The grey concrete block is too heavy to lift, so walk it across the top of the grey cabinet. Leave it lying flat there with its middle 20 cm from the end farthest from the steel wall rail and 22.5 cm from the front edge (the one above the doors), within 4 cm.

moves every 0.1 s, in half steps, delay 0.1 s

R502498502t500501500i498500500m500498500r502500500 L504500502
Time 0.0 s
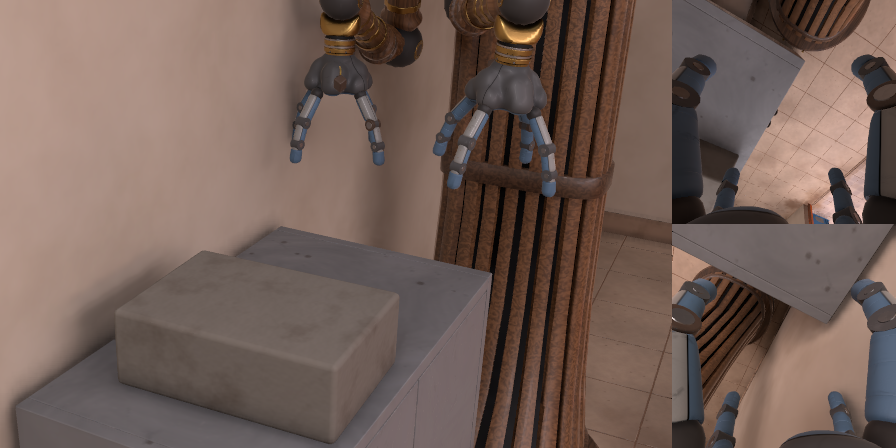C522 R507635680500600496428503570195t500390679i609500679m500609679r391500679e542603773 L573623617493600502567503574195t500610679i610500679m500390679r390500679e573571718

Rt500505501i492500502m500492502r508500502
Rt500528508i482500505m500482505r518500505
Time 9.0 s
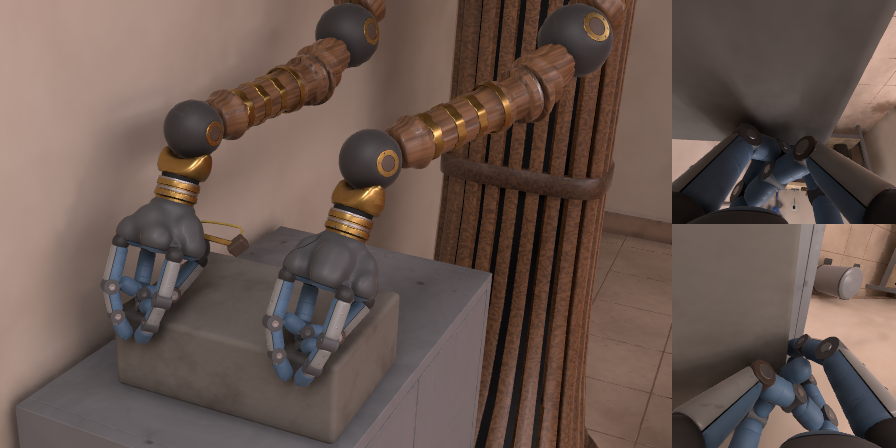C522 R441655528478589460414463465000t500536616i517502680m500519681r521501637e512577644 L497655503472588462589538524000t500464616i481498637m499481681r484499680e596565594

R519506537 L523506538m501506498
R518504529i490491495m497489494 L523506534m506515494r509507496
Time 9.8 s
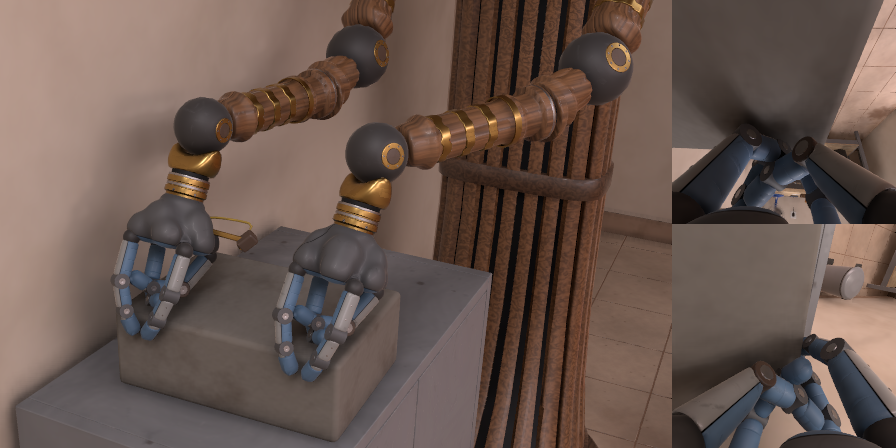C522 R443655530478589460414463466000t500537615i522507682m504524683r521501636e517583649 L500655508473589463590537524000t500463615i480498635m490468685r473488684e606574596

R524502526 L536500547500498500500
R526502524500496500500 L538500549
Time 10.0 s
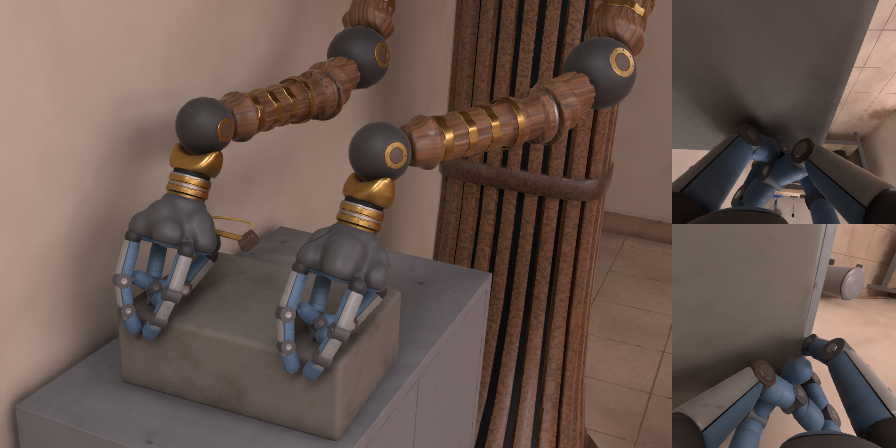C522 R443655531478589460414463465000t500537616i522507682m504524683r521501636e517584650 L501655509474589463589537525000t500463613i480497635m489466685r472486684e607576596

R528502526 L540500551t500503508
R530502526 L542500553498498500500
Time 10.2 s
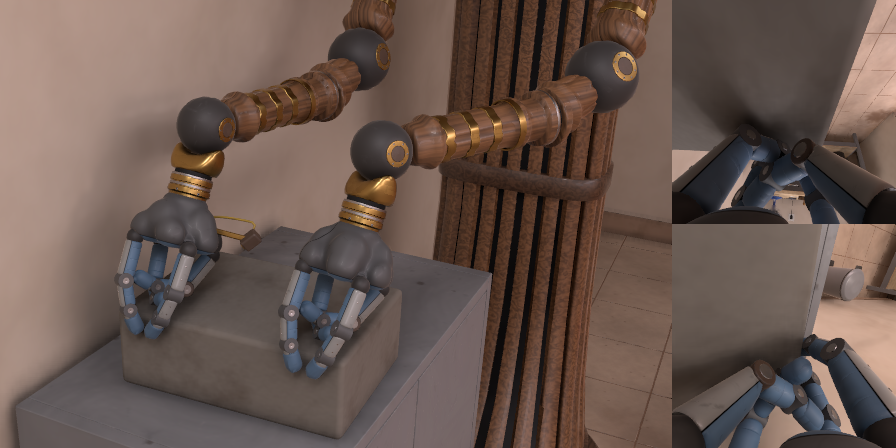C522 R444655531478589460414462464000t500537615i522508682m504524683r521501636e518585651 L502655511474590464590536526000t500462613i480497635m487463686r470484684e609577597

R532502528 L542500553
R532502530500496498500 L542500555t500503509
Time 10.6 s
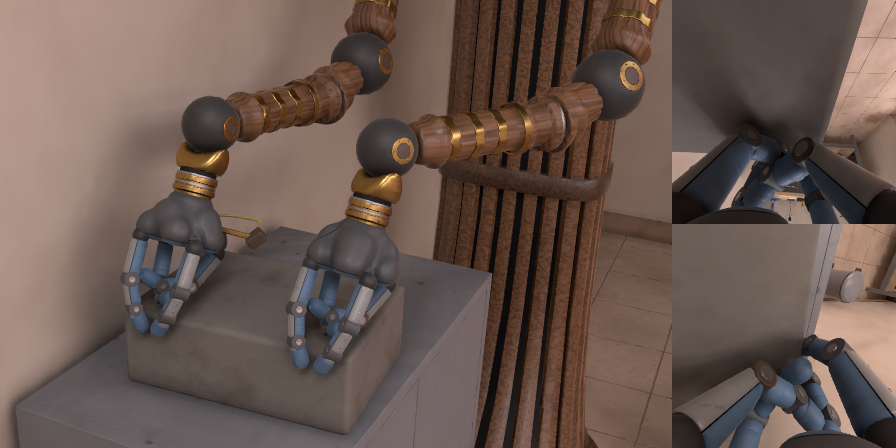C522 R446655532479589459415463464000t500537615i522508682m504524683r521501636e520587653 L505655514475590464589536527000t500463614i480498635m485461686r469482685e613581599

R532502532 L543500559e532530520
R533502534500496498500 L541500561496498502500
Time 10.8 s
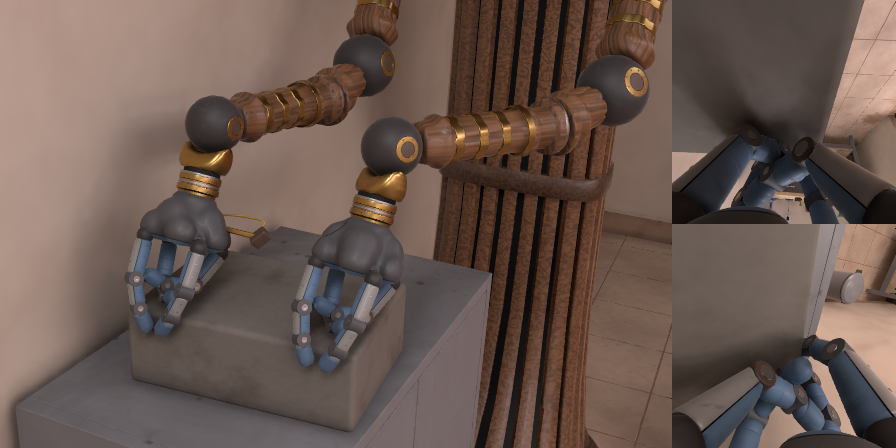C522 R448655533479589460415463463000t500537615i522508682m504525683r521501636e521588654 L507655515475590464589536528000t500463613i480497635m485460686r469482685e615583600

R531502534 L539500561
R529502536 L535500562t500503509
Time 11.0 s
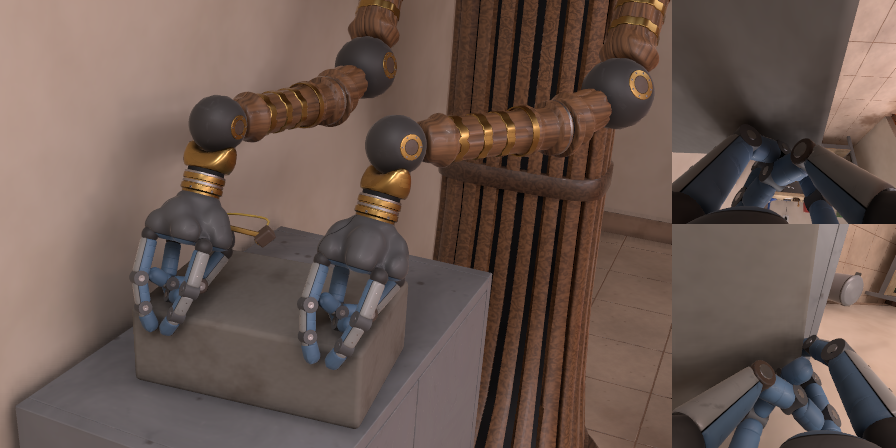C522 R449655534480589459415463462000t500537615i522509682m505525683r521501636e521589655 L509655518476590464589536529000t500462613i480497635m485460686r468482685e617584601

R527502538502498500500 L531500562496500502500
R525502540 L529500560
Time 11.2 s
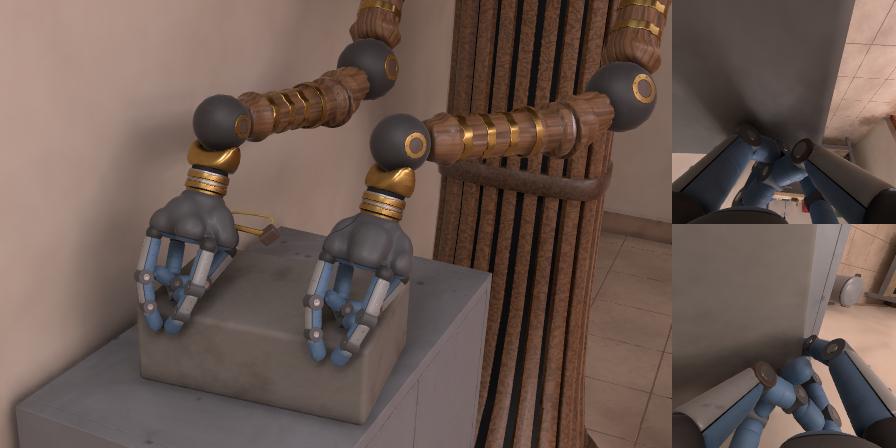C522 R451655535480589459416463461000t500537614i523509682m505526684r521501636e522590656 L510655519476590464588536530000t500462613i480498635m484460686r468482685e619586603

R521502545t500497507 L523500560
R520502547500498500500 L521500561494502502500
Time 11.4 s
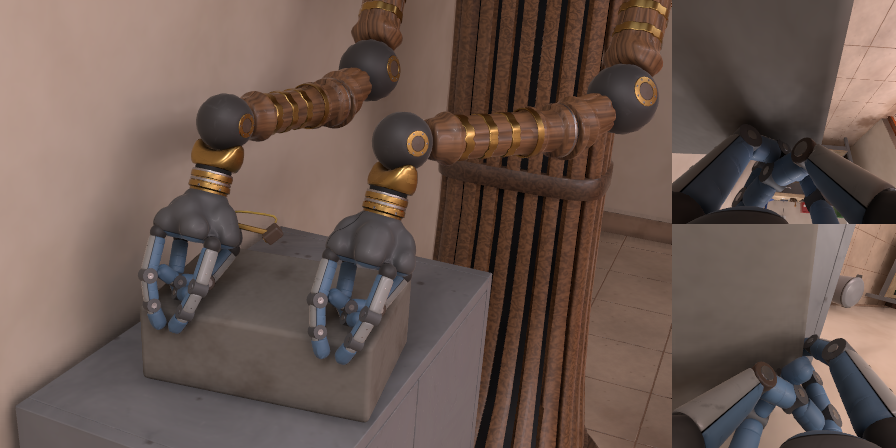C522 R451655536480589459416463461000t500537614i524510683m507527684r521501636e523591657 L511655521476590463588536530000t500463614i479498634m484461686r468483685e620587604

R520502551 L519500561
R514502547 L512502551496502502500
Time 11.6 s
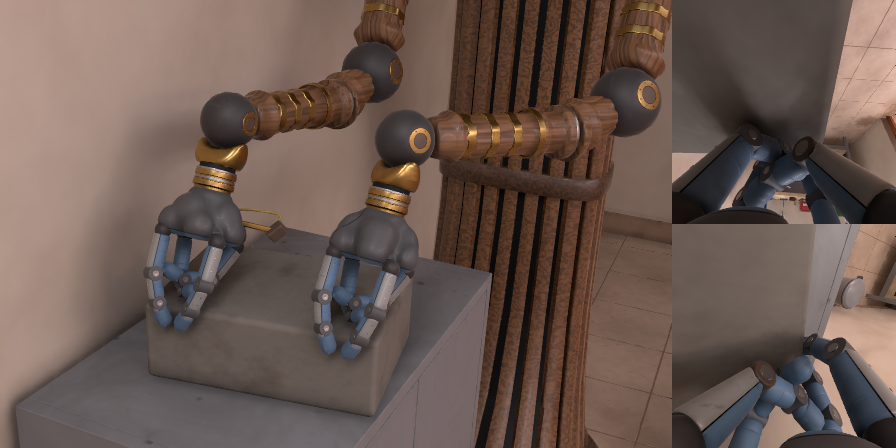C522 R454655540480589459416463460000t500536615i523507683m507525683r521500636e524593660 L513655525476589462588536530000t500463615i480499635m488470684r474491684e622589606

R505504542t500498507e504506506 L503502542
R501504538 L498504532
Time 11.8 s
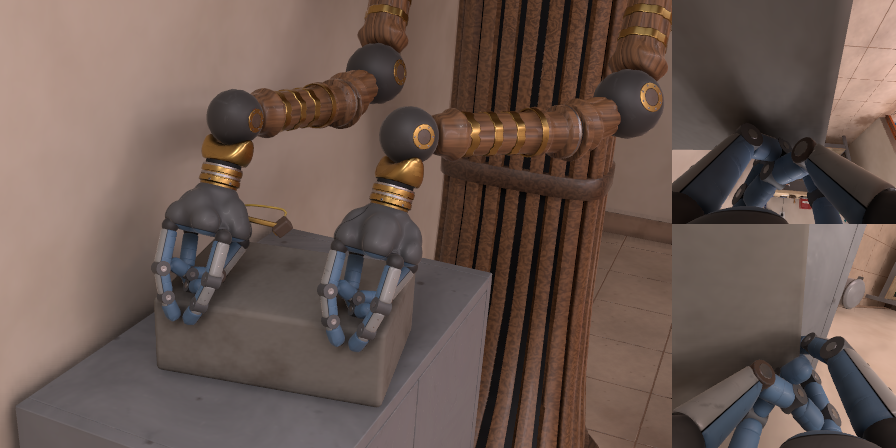C522 R454655543480589459416463460000t500536615i522504682m506522682r521500636e525594662 L513655527476589461588537530000t500463614i480499636m492475683r477496682e622590607

R501504536 L498504530
R501504542 L498504532
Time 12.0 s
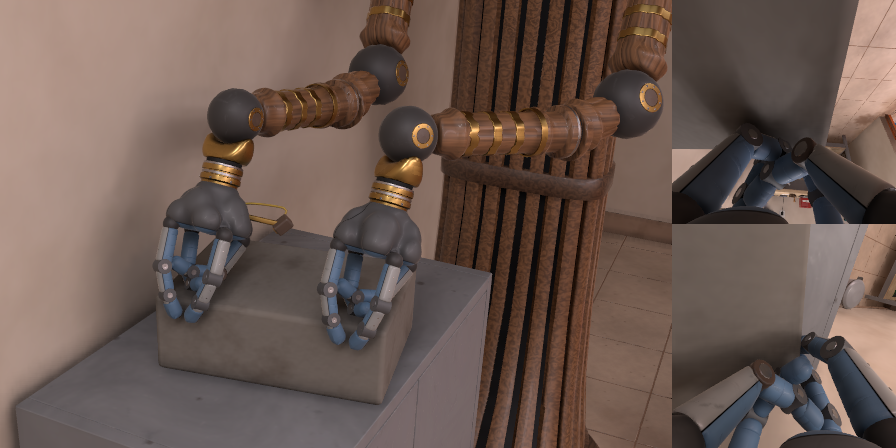C522 R454655543480589458416462460000t500536614i523505682m507523683r521500636e525595663 L513655527476589461588537530000t500463614i480499636m492477682r478497682e622591607

R502504550 L499504534
R500504556 L499504536i493502486
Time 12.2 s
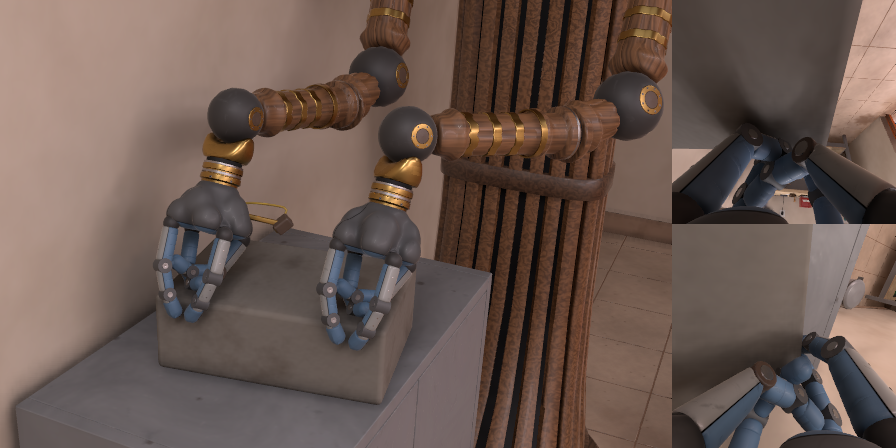C522 R454655545480589459416462460000t500537614i526507683m509525683r521501636e526596664 L513655527476589461588537530000t500463615i480499636m492477682r478498682e622591608

R498502560500504498500 L497504540502504500500
R499502564 L497502542
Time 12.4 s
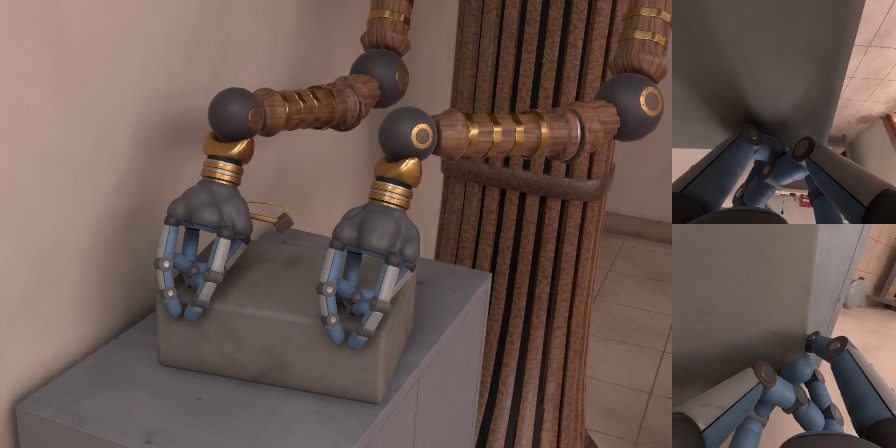C522 R454655546480589459416463460000t500537614i530509684m513527684r522501636e526597665 L513655528475589461588537530000t500463615i479499635m491477682r477498682e622591608

R499502566500504500500 L497502544500506498500
R499502568 L496502548
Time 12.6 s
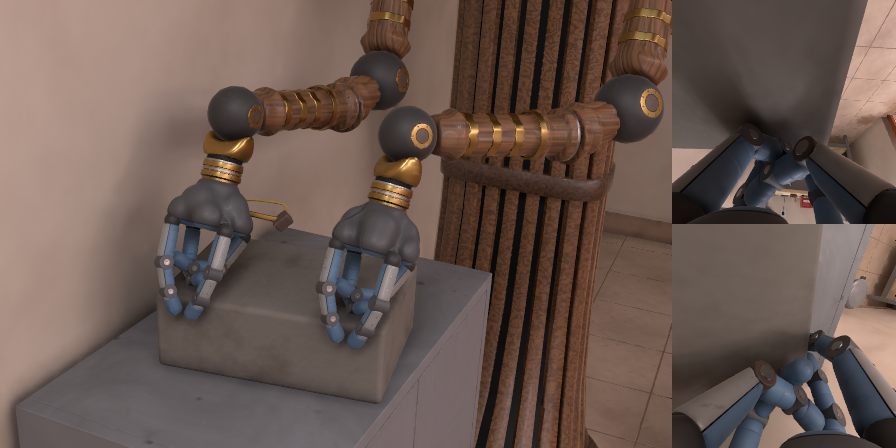C522 R454655548480589459416463460000t500537614i533510685m516529684r522501635e526598667 L513655529475589461588537529000t500463614i480499636m490477682r477498683e623592609

R499500566 L494502551
R498500560498504500500 L496502550502504500500
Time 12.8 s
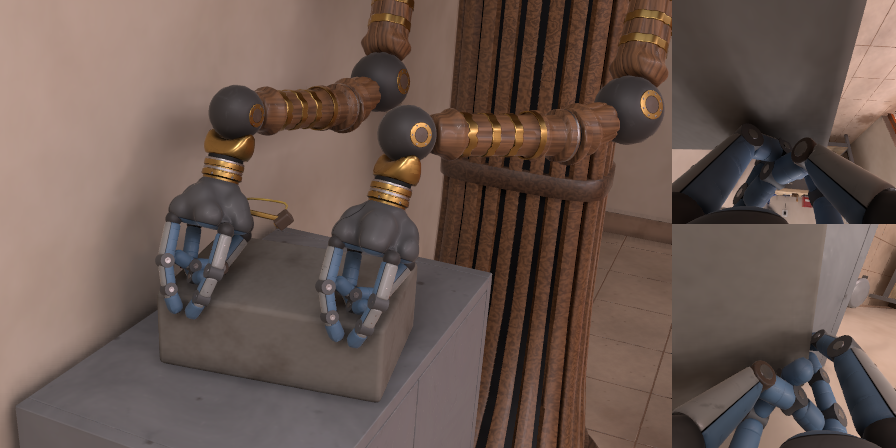C522 R454655550480590460416464460000t500537614i534511685m517530684r522501635e527599668 L512655530475589461588537529000t500463614i480499636m490477682r476498683e623592609

R498500552 L498502548
R499500544 L499502546
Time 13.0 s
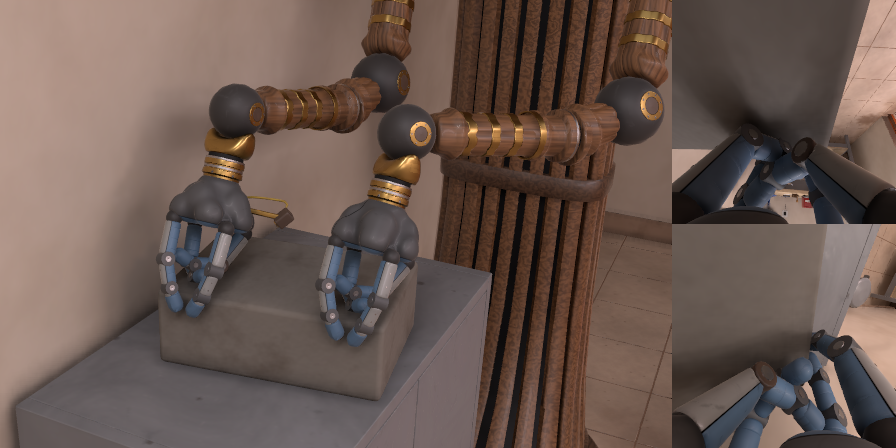C522 R455655551480590460416464460000t500537613i534511685m517530684r522501635e527599669 L512655531475589462588537529000t500463614i479499636m489477682r475498683e623593610

R499502540496504500500
R499502538 L499502540i493502486
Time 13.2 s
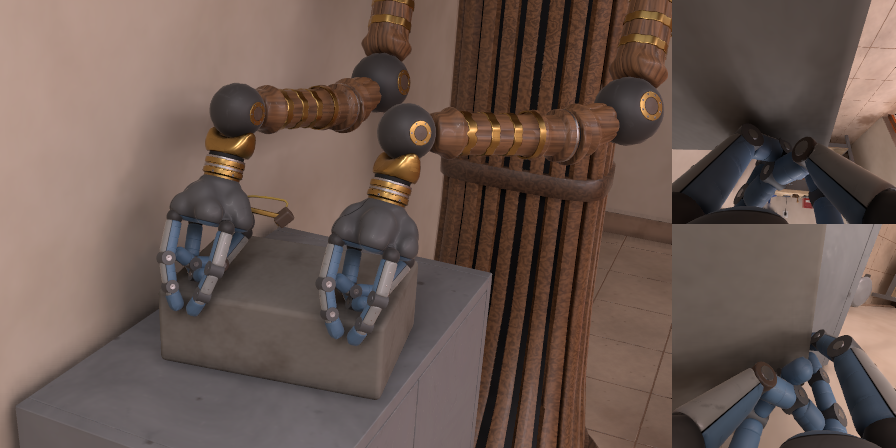C522 R455655552480590461415464461000t500537614i534510685m517529684r522501635e527599669 L513655532475589462588537529000t500463615i479500635m488476682r474497684e623593610

R499502534 L497502536
hold
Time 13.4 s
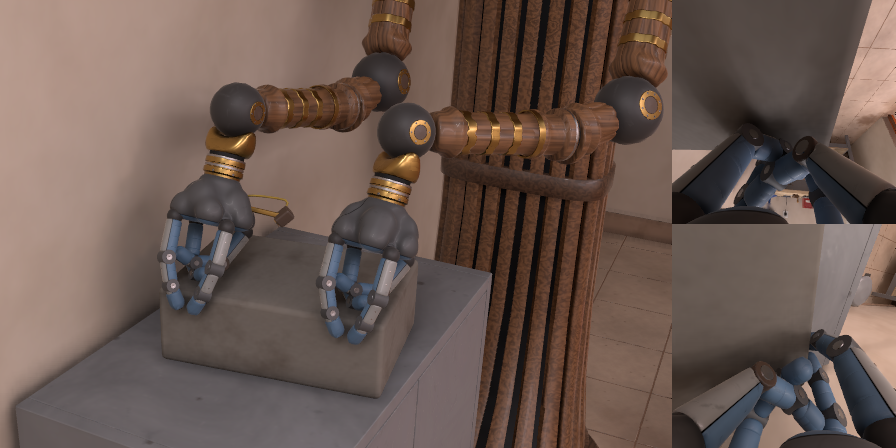C522 R455655552480590460415464461000t500537614i532509685m516528684r522501635e527599669 L512655533475589462588537529000t500464615i479500635m488476682r474497683e623593610

R498502530 L498502530
hold
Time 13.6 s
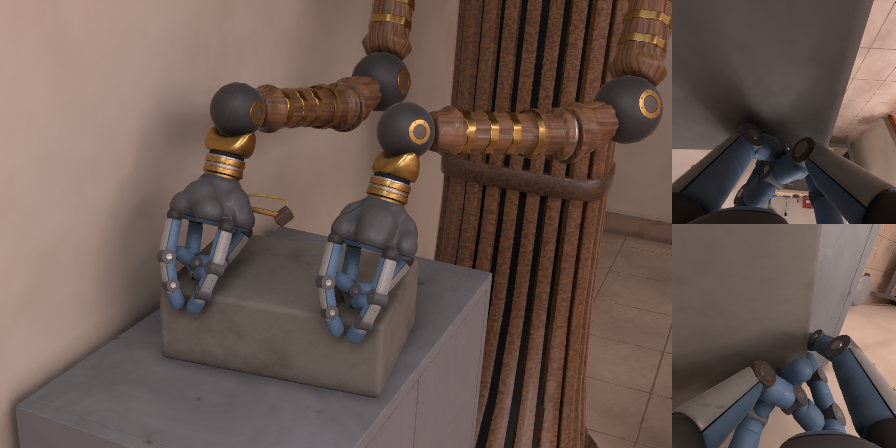C522 R454655552480589460415464462000t500537615i531508685m514527684r522500635e527599669 L512655533475589462588537529000t500463614i479500636m489476682r475497683e623593610

R502502524 L502504528
R509502517500500500500 L512504527500502500500
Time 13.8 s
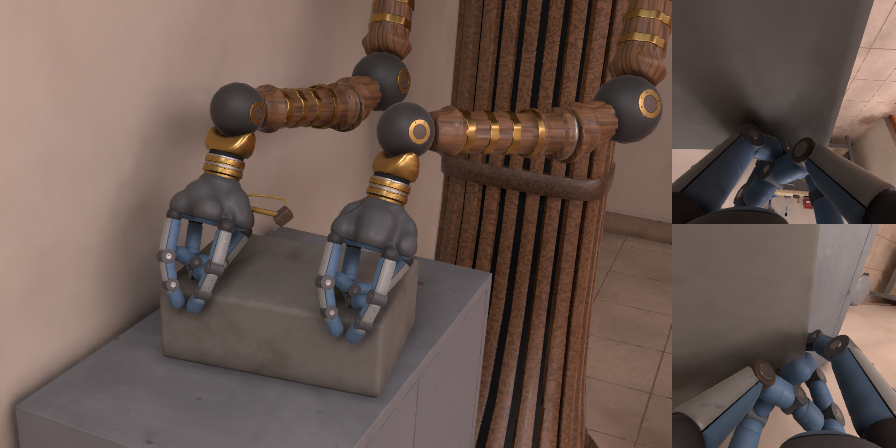C522 R454655552480589459415463462000t500537614i529507684m512525683r522500636e527599669 L512655533475589462589537528000t500463614i479500636m489476682r475497683e623593610

R513504515500498500500 L516504531
R508504521 L511504539
